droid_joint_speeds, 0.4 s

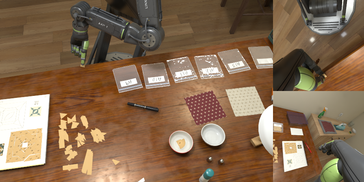R joints 126 5 -85 84 -91 95 -101, 450 72 514, 0 0 -100, 100 0 0, 96, tips 15 -12 123, 21 106 124, 4 106 125, -13 107 122, -28 104 102. L joints 20 27 -75 121 10 -95 -63, 290 89 12, 68 37 -63, 41 52 75, 0, tips 16 -37 124, 18 -50 125, 6 -44 67, -10 -40 60, -21 -40 54. Torso joints 459. Camera 749 675 846, -46 -30 -83, -55 83 0

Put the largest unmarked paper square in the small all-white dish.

[0.00, 0.00, 0.00, 0.00, 0.00, 0.00, 0.00, 0.00, 0.000, 0.000, 0.000, 0.000, 0.000, 0.000, 0.000, 0.000, 0.000, 0.000, 0.000, 0.000, 0.000, 0.000, 0.000, 0.02, -0.01, 0.02, 0.07, 0.03, -0.08, 0.00, 1.00, -0.001, 0.006, 0.003, -0.002, -0.007, 0.001, 0.000, -0.003, -0.005, -0.002, -0.003, -0.002, 0.000, -0.001, -0.003, 0.000]
